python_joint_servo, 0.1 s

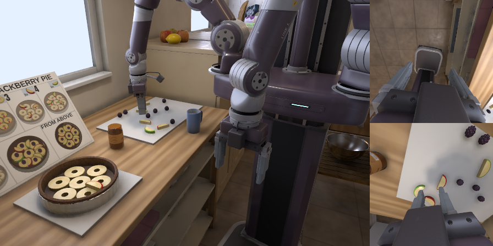R joints 80 39 26 99 -4 19 -28, 118 -545 91, -3 4 -100, -75 -66 0, 38. L joints -33 21 38 99 0 22 32, 350 2 143, 0 0 -100, 0 -100 0, 94. Torso joints 779. Base. Camera 849 201 502, -74 -53 -42, -59 81 0
right.servo_j([1.397, 0.672, 0.447, 1.731, -0.067, 0.331, -0.490])
right.gripper.move(0.038)
left.servo_j([-0.569, 0.358, 0.662, 1.734, 0.005, 0.386, 0.564])
left.gripper.move(0.094)
torso.move(0.779)
base.move(0.000, 0.000, 0.000)

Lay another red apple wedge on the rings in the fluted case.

right.servo_j([1.470, 0.747, 0.464, 1.667, -0.036, 0.280, -0.319])
left.servo_j([-0.569, 0.358, 0.662, 1.734, 0.003, 0.386, 0.565])
